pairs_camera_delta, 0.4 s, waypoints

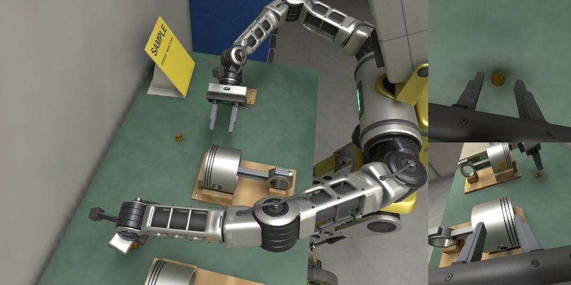R 21 -43 901, -17 98 -11, -97 -15 20, 44. L -224 250 836, -27 44 85, 46 -72 52, 48. Base. Camera 878, -1 -59 -81

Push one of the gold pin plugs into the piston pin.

R: position x=+0 y=+0 z=+0 | L: position x=-1 y=+18 z=+27 rotation rx=+0.0 ry=-0.1 rz=+0.7 | base forward=+0 left=+0 turn_left=+0.0
